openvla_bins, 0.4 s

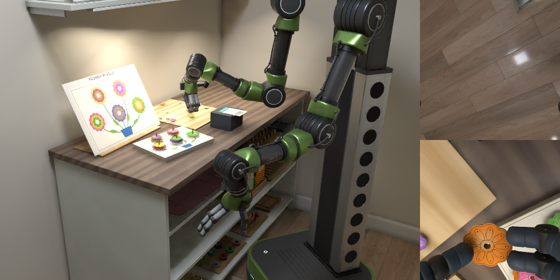R -88 -131 1975, -2 91 41, 40 39 -83, 27, tips 0 -22 129, 12 21 130, -12 21 130. L 40 276 1347, -35 87 35, 86 14 50, 126, tips 0 75 145, 12 -74 147, -12 -74 147. Base. Camera 1538, 1 -92 -39

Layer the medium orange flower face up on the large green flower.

131 155 76 129 131 130 23 128 128 128 128 128 128 128 128 128 128 128 128 128 128 128 255 128 128 128 128 128 128 128 128 128 128 128 128
